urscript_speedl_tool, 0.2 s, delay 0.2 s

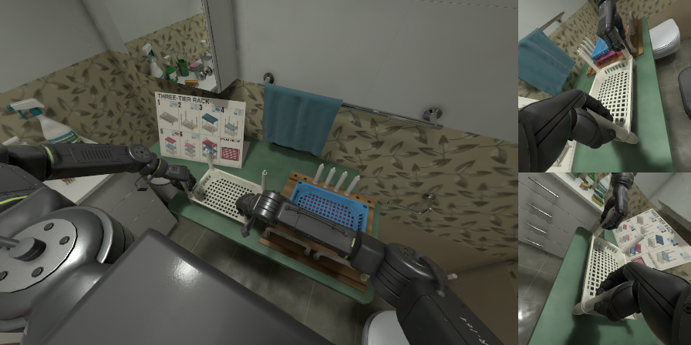R -44 598 286, 1 100 0, -65 1 76, 10, tips 12 28 104, 19 48 104, 4 51 105, -9 36 47, -18 35 43. L -270 592 391, 0 100 0, -97 0 -23, 10, tips 13 -27 104, 20 -49 106, 4 -50 105, -9 -36 47, -18 -35 43. Base. Head 28 52. Camera 708, 0 79 62, 100 0 0

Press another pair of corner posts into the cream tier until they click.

speedl(in_tool([-0.003, 0.000, -0.003, 0.00, 0.00, 0.00]), a=5) # right
rq_move(255) # right
set_thumb([-0.002, -0.012, 0.008]) # right
set_index([0.001, 0.005, 0.003]) # right
set_middle([0.000, 0.009, 0.007]) # right
set_ring([0.000, 0.000, 0.000]) # right
set_little([0.000, 0.000, 0.000]) # right
speedl(in_tool([0.002, 0.001, 0.002, 0.00, 0.00, 0.00]), a=5) # left
rq_move(255) # left
set_thumb([0.004, -0.020, -0.008]) # left
set_index([-0.002, 0.008, -0.004]) # left
set_middle([0.000, 0.011, -0.002]) # left
set_ring([0.000, 0.000, 0.000]) # left
set_little([0.000, 0.000, 0.000]) # left
set_base([0.000, 0.000, 0.00])
set_head([0.00, 0.00])
